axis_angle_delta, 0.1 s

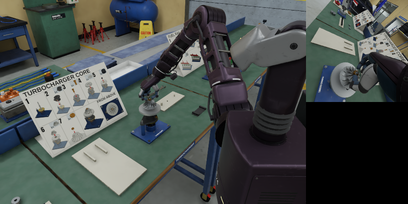R 328 -501 176, 0 0 -100, 94 33 0, 10, tips 15 23 90, 15 56 92, 5 37 62, -8 34 55, -18 32 50. Base. Camera 252 360 716, 6 -84 -54, -100 -5 -3

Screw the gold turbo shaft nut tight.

position: 0.1 -0.2 -0.1; rotation: 0.00 0.02 1.00 28.0; gripper: 1.1; thumb: 0.0 0.0 0.0; index: 0.0 0.0 0.0; middle: 0.0 0.0 0.0; little: 0.0 0.0 0.0
base: 0.0 0.0 0.0
